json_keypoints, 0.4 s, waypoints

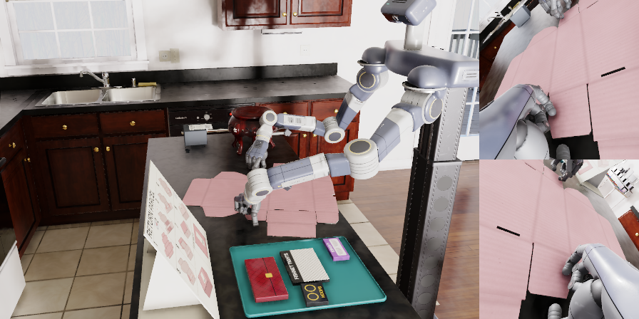R 538 -190 -2, 4 6 -100, 52 85 7, 28, tips 15 17 107, 16 77 107, 6 44 74, -10 40 66, -21 39 60. L 614 194 -2, 2 -7 -100, -19 98 -8, 28, tips 15 -17 106, 16 -77 108, 6 -43 74, -10 -40 66, -22 -39 60. Base. Camera 758 1514 750, -8 -93 -37, -100 9 -2
{"right": {"points": [533.3, -197.6, 117.3, 525.3, -210.8, -4.1, 550.1, -170.0, -0.7], "thumb": [15.1, 17.3, 106.5], "index": [16.0, 76.8, 107.4], "middle": [5.9, 43.6, 74.3], "ring": [-10.0, 39.8, 66.3], "little": [-21.4, 39.2, 59.9]}, "left": {"points": [612.0, 202.9, 117.3, 609.7, 217.6, -4.2, 619.0, 170.8, -0.6], "thumb": [14.9, -17.3, 106.4], "index": [16.0, -76.8, 107.6], "middle": [6.2, -43.4, 74.2], "ring": [-9.6, -40.3, 66.1], "little": [-21.5, -39.0, 59.8]}, "base": [0.0, 0.0, 0.000]}

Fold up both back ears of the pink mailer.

{"right": {"points": [534.7, -192.7, 116.2, 526.3, -205.5, -5.4, 551.5, -163.7, -1.6], "thumb": [16.7, 16.7, 106.4], "index": [15.7, 76.9, 107.4], "middle": [5.9, 42.8, 74.3], "ring": [-9.4, 39.9, 66.4], "little": [-21.1, 39.2, 60.0]}, "left": {"points": [611.6, 198.3, 115.7, 608.8, 212.7, -5.8, 618.1, 165.4, -2.0], "thumb": [16.8, -16.4, 107.3], "index": [15.6, -76.9, 107.7], "middle": [6.9, -43.4, 74.3], "ring": [-9.7, -39.8, 65.5], "little": [-21.2, -39.0, 59.1]}, "base": [0.1, 0.0, 0.000]}
